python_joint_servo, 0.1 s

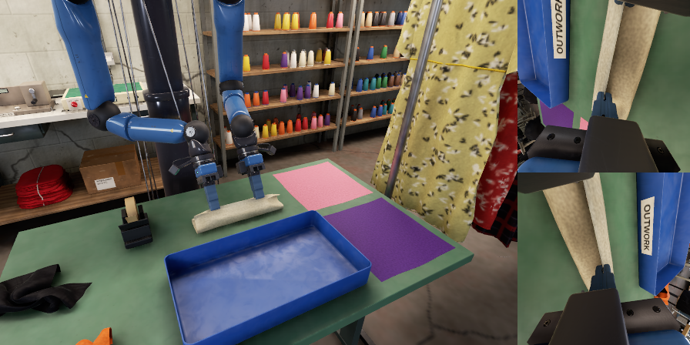R joints -49 -8 99 -26 -70 -36, 402 18 50, 55 0 -84, 84 0 55, 2. L joints -14 -23 112 -9 -56 -73, 402 164 48, 55 0 -84, -84 0 -55, 2. Torso joints 765. Base. Camera 1084 -148 548, -79 36 -49, 42 91 -1
right.servo_j([-0.863, -0.133, 1.732, -0.454, -1.229, -0.632])
right.gripper.move(0.002)
left.servo_j([-0.251, -0.407, 1.947, -0.162, -0.978, -1.272])
left.gripper.move(0.002)
torso.move(0.765)
base.move(0.000, 0.000, 0.000)

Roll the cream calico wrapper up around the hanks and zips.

right.servo_j([-0.869, -0.136, 1.728, -0.465, -1.222, -0.622])
right.gripper.move(0.003)
left.servo_j([-0.253, -0.415, 1.944, -0.166, -0.957, -1.266])
left.gripper.move(0.003)
